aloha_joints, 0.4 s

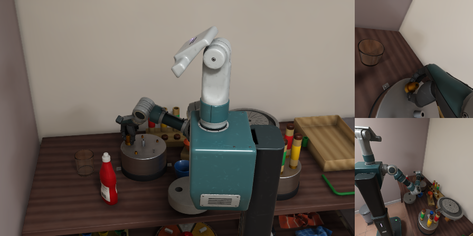R joints -19 41 37 101 25 -73 35, 359 -592 953, 1 1 -100, 59 -80 0, 22, tips 15 27 124, 23 66 125, 6 63 125, -10 41 57, -22 41 51. Torso joints 827. Base. Camera 127 1001 2010, 1 -86 -51, -100 -2 1
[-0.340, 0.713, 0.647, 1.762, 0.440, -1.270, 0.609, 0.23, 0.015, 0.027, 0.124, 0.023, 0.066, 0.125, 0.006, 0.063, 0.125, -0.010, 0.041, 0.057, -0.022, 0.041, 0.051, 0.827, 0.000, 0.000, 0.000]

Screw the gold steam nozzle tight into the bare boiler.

[0.038, 0.618, 0.457, 1.630, -0.103, -1.802, 1.305, 0.08, 0.019, 0.044, 0.119, 0.022, 0.057, 0.123, 0.006, 0.057, 0.122, -0.010, 0.042, 0.057, -0.021, 0.041, 0.051, 0.827, 0.000, 0.000, 0.001]
